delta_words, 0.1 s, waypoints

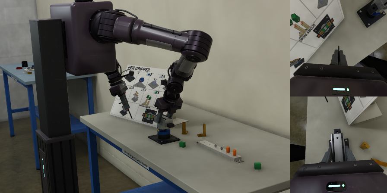R 56 525 1857, -25 84 47, 88 0 47, 40. L -115 511 2061, 33 94 -8, -22 -1 -98, 5. Base. Camera 621, -1 22 98, 100 5 0

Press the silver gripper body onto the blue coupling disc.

R down 6 tipaway 0 close 40 L right 0 close 4 B500500500
